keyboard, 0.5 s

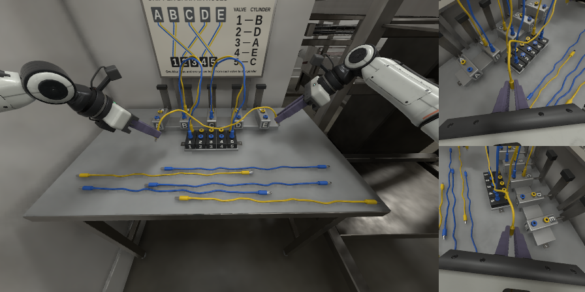R 232 307 491, -54 81 24, 39 -1 92, 12. L -221 307 398, 35 81 47, 78 3 -62, 12. Base. Head 0 43. Camera 443, 0 68 73, 100 0 0

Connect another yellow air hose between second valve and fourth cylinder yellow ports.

R> a45 r7 w44 i9 e8 j18 x5 L> d64 r5 w13 i17 q16 l10 x5
